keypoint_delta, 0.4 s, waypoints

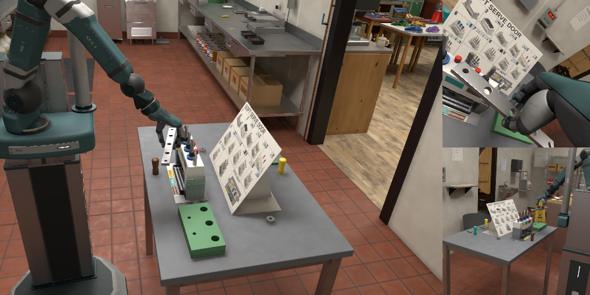R -129 619 1114, 2 100 -4, 100 -2 0, 21, tips 16 25 125, 22 60 126, 4 62 126. Base. Camera 1714, 4 49 87, 100 -7 0

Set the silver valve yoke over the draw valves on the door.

R500499501516501500486501500t503521494i498483493m500495498 B499500603
